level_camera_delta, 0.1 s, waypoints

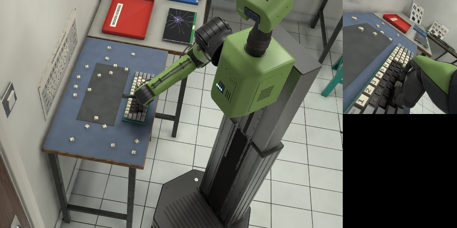R 21 1490 1200, -3 100 1, 15 0 99, 11, tips 17 28 107, 18 65 108, 6 44 64, -10 42 57. Base. Camera 1517, 8 79 61, 99 -10 0

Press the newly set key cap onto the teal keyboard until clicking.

R500500500500500500498t500501499i499500499m500498508r500499505 B500500500
